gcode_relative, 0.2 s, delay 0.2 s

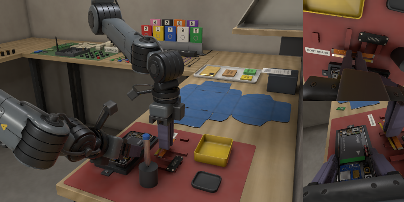R 271 -33 30, 0 83 -55, 100 0 0, 76. L 369 27 38, 0 -1 -100, 0 -100 1, 11. Base. Camera 641 -583 426, -42 83 -37, 89 45 -2

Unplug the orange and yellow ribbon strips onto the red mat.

T1 G91 G1 X0.0 Y0.0 Z0.0 A0.0 B0.0 C0.0 S65.7
T2 G91 G1 X0.3 Y-0.5 Z-1.8 A0.0 B0.0 C0.0 S0.0
